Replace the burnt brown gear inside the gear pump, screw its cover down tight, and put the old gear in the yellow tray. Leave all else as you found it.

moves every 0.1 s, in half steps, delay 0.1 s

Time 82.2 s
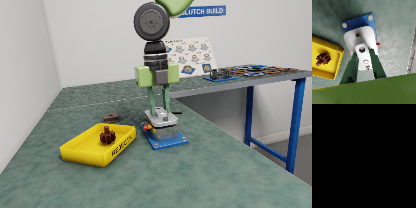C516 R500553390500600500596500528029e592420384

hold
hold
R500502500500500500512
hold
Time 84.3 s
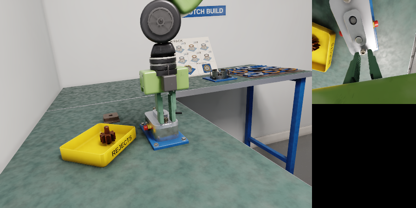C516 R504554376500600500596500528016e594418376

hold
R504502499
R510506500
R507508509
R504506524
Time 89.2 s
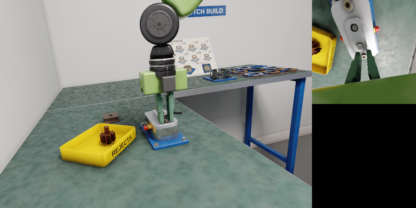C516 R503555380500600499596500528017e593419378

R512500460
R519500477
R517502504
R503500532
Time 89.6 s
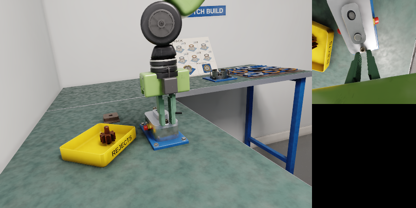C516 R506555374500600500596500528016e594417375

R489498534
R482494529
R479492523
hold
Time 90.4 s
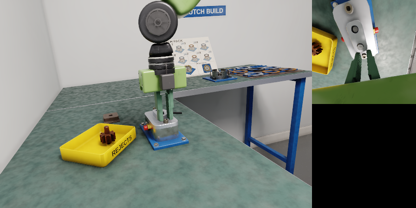C516 R504554380500600500596500528016e594418378

hold
R500500500
hold
hold
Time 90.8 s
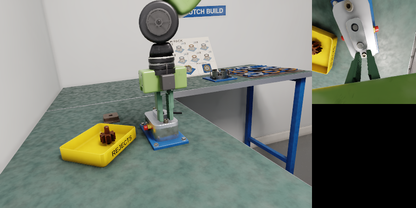C516 R504554379500600500596500528016e594418377

R500500498
hold
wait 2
R500484502
R497468509
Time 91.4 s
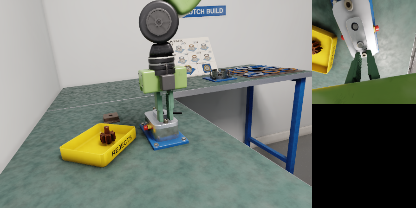C516 R504554379500600500596500528016e594418377

R492470527
R485488547
R479500574
R474500593
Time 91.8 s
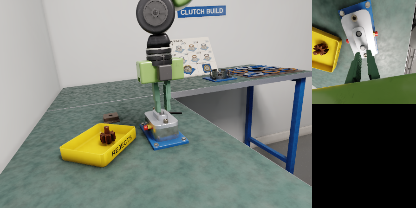C516 R501549386500600500596500528016e594418383

R475502589
R480506568
R490518538
R494532517
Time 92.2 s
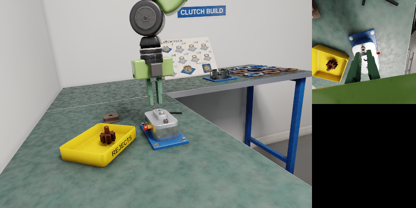C516 R496550403500600500596500528016e591422392

R498530502
R498518500
R500508500
hold
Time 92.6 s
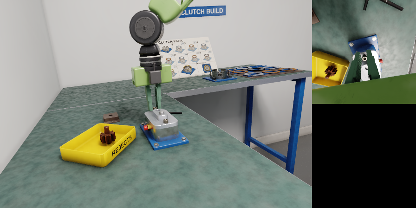C516 R496555404500600500596500528016e589424392

hold
hold
hold
R494500499
R489500496
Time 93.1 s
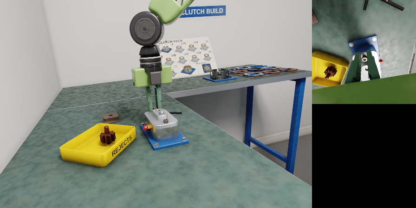C516 R496555404500600500596500528016e589425392

R496500484
R502500471
R511500478
R518500497
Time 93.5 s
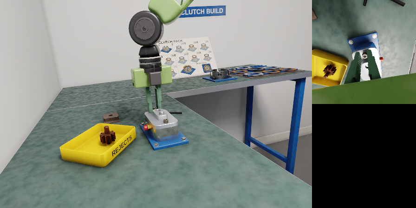C516 R497555401500600500596500528016e589424390

R508500527
R494500541
R485500533
R481500507
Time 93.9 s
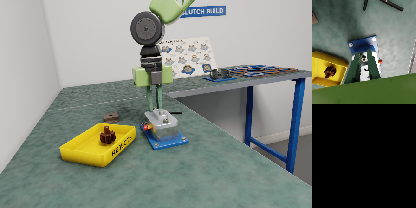C516 R496555406500600500596500528016e590424392

R490500475
R508500458
R521500463
R521500489
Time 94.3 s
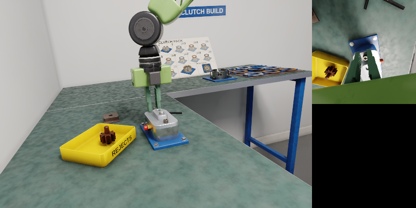C516 R497555401500600500596500528016e589424390

R510500527
R494500541
R484500531
R481500507
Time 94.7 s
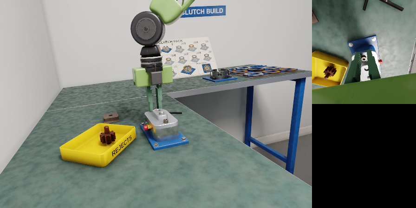C516 R496555406500600500596500528016e589425393

R490500475
R508500458
R521500464
R521500489
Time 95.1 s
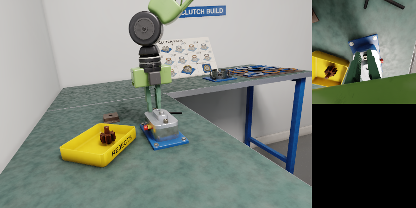C516 R496555402500600500596500528016e589425391

R510500525
R494500541
R485500533
R481500507
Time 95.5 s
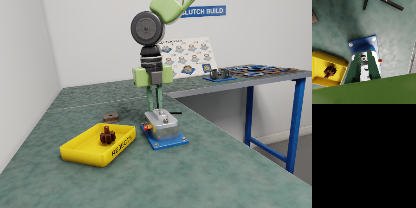C516 R496555406500600500596500528016e589425393

R490500475
R506502459
R519502465
R521500489
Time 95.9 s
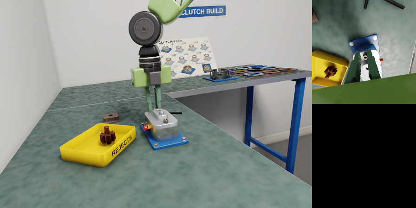C516 R497555401500600500596500528016e589424390

R510500525
R494500541
R485500533
R481498507
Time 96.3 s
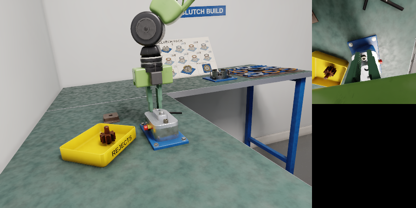C516 R496555406500600500596500528016e589425393

R490500475
R506502459
R519502465
R521500489
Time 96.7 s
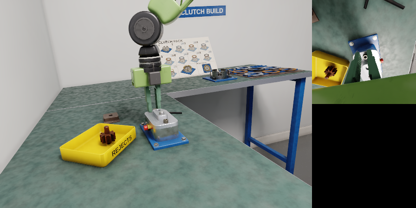C516 R497555401500600500596500528016e589424390

R510500525
R494500541
R485500533
R481500507
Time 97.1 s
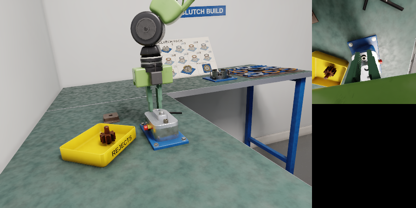C516 R496555406500600500596500528016e589425393

R490500475
R506500459
R521500463
R531500475
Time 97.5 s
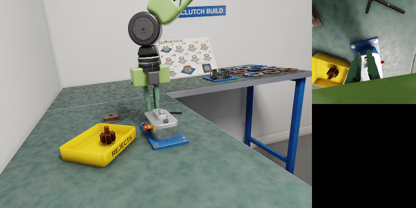C516 R495555406499600502596500528014e589424392

R522500499
R497500537
R483500533
R479500509
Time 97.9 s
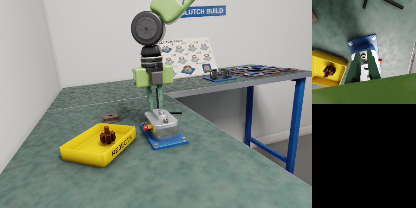C516 R496555405500600500596500529016e589424393

R489502481
R503500465
R511496466
R516494473
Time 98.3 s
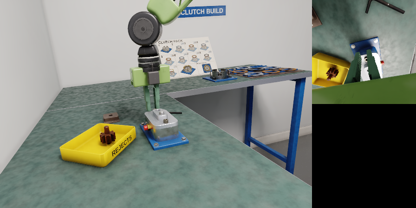C516 R495555406499600502596500528015e589425392

R517492475
hold
hold
hold
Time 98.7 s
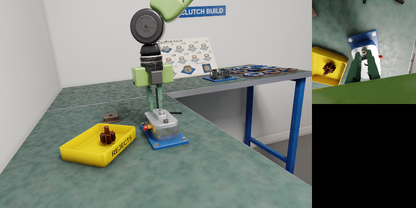C516 R497554401500600501596500529016e590423390

hold
hold
hold
hold
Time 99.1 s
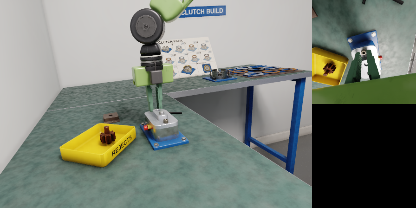C516 R497554401500600500596500528016e590423390

R500500502
R501500504
hold
hold
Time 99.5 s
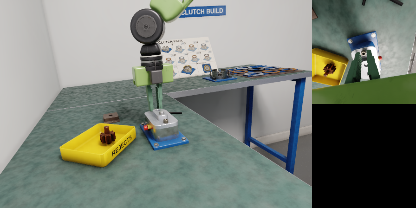C516 R497554402500600500596500528016e590423391

hold
R500500500500500500520
hold
hold
hold
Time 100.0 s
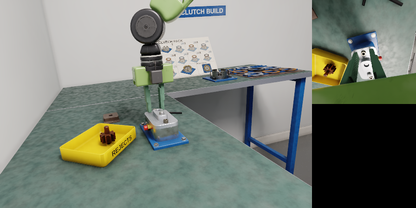C516 R497554402500600500596500528036e590423391

hold
hold
R500486500
R500460500
R504448516500486500500
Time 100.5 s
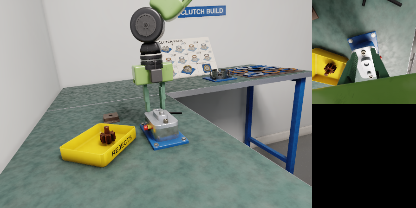C516 R497550402500600500596500528036e592421390

R512456543500464500500
R518474566500446500500
R521488576500434500500
R522498580500430500500
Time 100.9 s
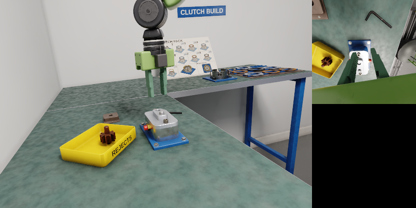C516 R501544414500600500579500561036e596417397

R525506583500430498500
R525510583500430500500
R520532568500440500500
R515552546500458500500
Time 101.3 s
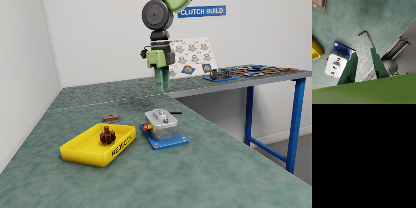C516 R506547431500600499541501591036e598418407

R506552523502476500500
R504534512
R502518502
R500508500
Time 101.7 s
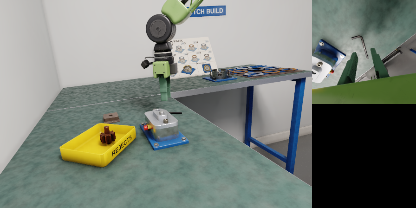C516 R507555434500600500531500595036e595422409

hold
hold
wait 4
R500500498
hold
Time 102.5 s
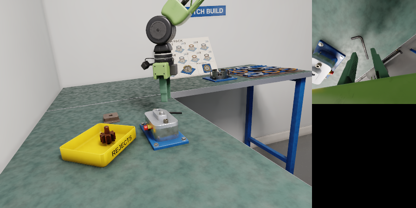C516 R506555434500600500531500595036e595422409

hold
hold
R500522500500498500482
R500546500
R500560500
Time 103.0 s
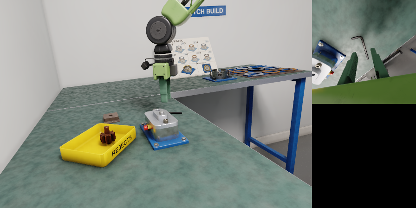C516 R507558434500600500530500595031e593424410

R500554500
R500540500
R500524500
R502508500
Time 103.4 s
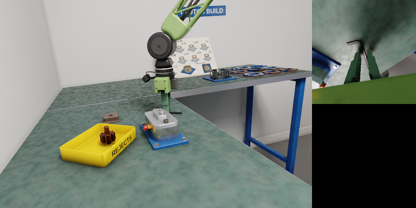C516 R506569434500600500530500595018e590428411

hold
hold
R500502500500498500482
hold
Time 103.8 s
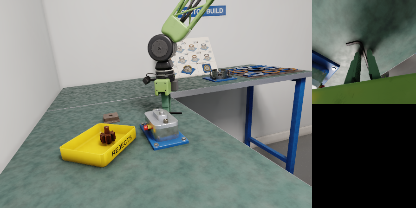C516 R507569434500600500530500595017e590428411

hold
hold
hold
hold
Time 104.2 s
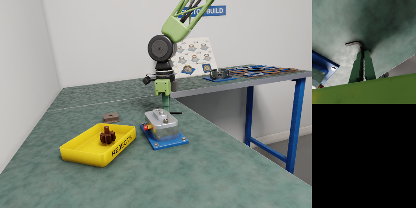C516 R507569434500600500529500596005e589429411

R500494500
R500464500
R500428498
R499404492500498500500
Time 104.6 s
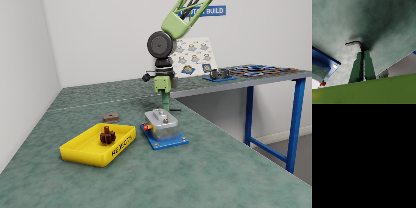C516 R507562434500600500529500596005e593425410

R495402479500492498500
R488422449500478498500
R482448418500466500500
R476474392500456500500
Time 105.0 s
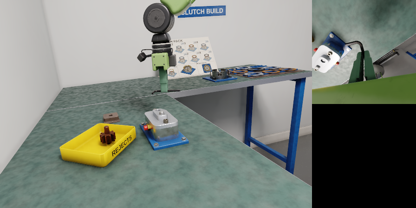C516 R504545423500600500514500599005e598417402

R474492381500450500500
R472506379498450500500
R475512388498456500500
R485522425500470500500
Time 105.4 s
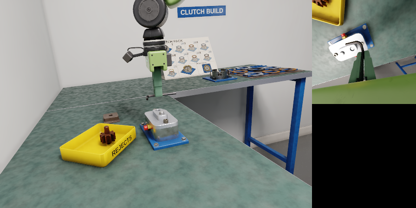C516 R499545398500600500479500598005e595418388

R492532463500484500500
R497534490
R500528498
hold
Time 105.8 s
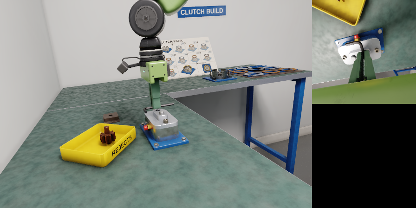C516 R498551393500600500472500596005e591421385

R500504500
hold
hold
R500498502500500500518
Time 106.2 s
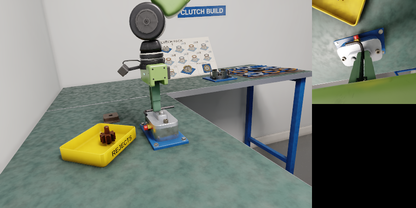C516 R498552393500600500472500596005e591421385

R500496502
hold
R498500498
R485500494500502500500
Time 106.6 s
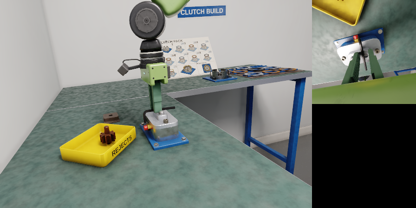C516 R497551393500600500472500596024e591421386

R468500489500506500500
R457502486500506500500
R460502488500506500500
R472508490
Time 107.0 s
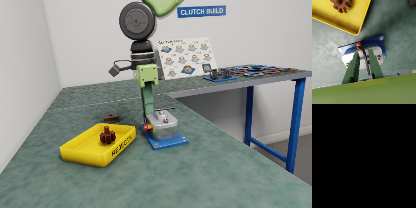C516 R491551391500600500475500597024e588425384

R485516494500502500500
R494516499
R498514500
R500508500
